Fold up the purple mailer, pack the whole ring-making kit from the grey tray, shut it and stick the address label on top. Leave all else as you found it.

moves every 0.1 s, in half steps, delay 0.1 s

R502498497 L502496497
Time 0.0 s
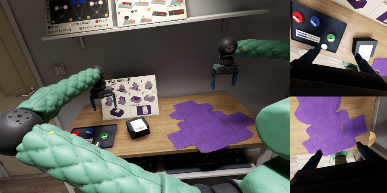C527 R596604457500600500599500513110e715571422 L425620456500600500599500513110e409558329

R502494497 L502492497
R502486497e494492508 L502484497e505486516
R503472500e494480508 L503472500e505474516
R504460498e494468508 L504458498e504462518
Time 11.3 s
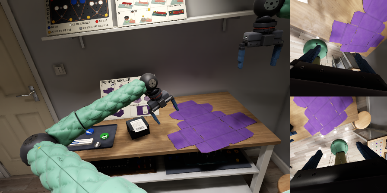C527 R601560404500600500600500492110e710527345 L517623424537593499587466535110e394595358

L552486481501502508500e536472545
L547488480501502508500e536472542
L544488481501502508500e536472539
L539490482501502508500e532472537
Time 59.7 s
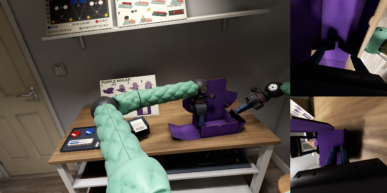C527 R619647454428567518569567527013e729583341 L559650444500600499503499400082e442587396

hold
hold
R498496499
hold
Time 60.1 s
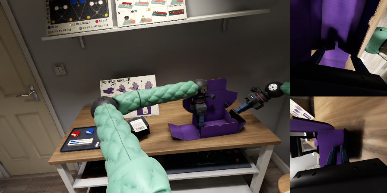C527 R619647454428567518569567527013e729583341 L559650444500600499503499400082e442587396

R497498498
hold
R497500498500500500538
hold
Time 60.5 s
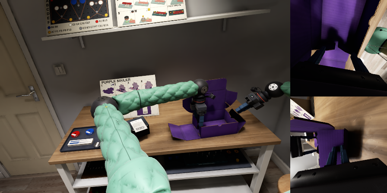C527 R619647454428567519569567527013e729583341 L559650444500600499503499400082e442587396

hold
hold
hold
R488500499502502497500
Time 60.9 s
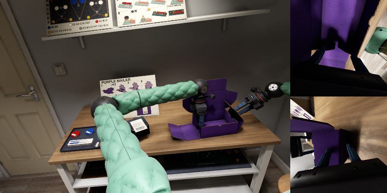C527 R619647454428567519569567527051e729583341 L559650444500600499503499400082e442587396

R471502498504504491500
R458504499505506484500
R454502501506506479500
R459502504505508476500e461446546
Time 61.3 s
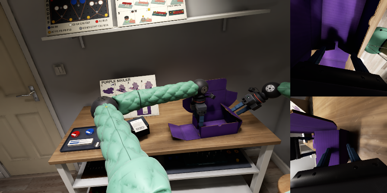C527 R614648454432570522574562526051e727579344 L559650444500600499503499400082e442587396

R466502505506510475500e455434546
R471504506507512470500
R475508504507512468500
R481510506506512469500
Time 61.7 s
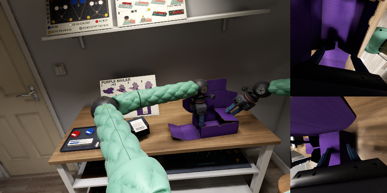C527 R607649455450581530586545523051e717561353 L559650444500600499503499400082e442587396

R488516506506514469500
R495520506507514468500
R498524506507514468500e449490544
R501528508506514469500e455510544
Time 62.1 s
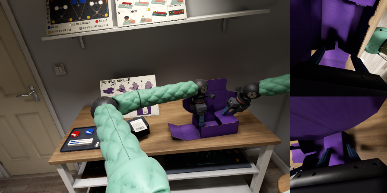C527 R605652456472588538596524516051e707551360 L559650444500600499503499400082e443587396

R507536508504514471500e458522543
R513534510502512474500e467534538
R521538508501510478500e473540532
R520528507501506486500e480528523
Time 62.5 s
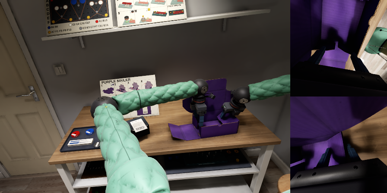C527 R607660458493591542600504508051e702556366 L559650444501600499503499400082e443587396

R509512502
hold
hold
R504500498500502497460
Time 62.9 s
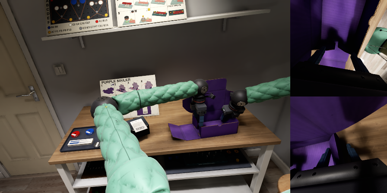C527 R609662459497591542600500506051e701557367 L559650444501600499503499400082e442587396

R507500498499502494460
R506502499501502496460
R506504499501502498470
R506510499 L497512498502502501500
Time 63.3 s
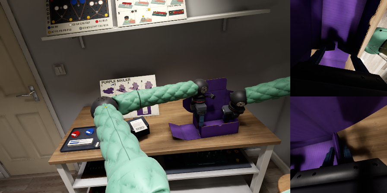C527 R609663459499591542600498505019e700557367 L559650445501600499503499400081e443587396

R501520498
R498526499500500497500
R498536499500500497497
R498540499
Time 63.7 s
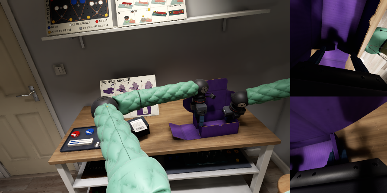C527 R610665459498591542600500506010e702559367 L560650445501600499503499400081e443587396

R498544499e479524522
R496542499
R497534500
R496520502 L497512498
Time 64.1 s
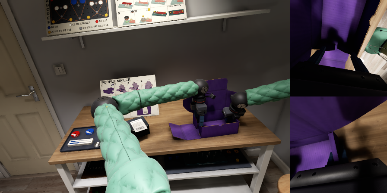C527 R610667459498591541600500506010e701559368 L560650445501600499503499400081e443587396

R496508502
R496506502
hold
hold
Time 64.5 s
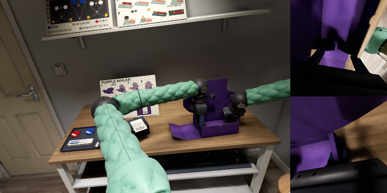C527 R610667459498592540600499506010e701559368 L560650445501600499503499400081e443587396

L488474496501494498460
L478440493501484496460
L460440490500468493460
L446468485498456489460e448502473
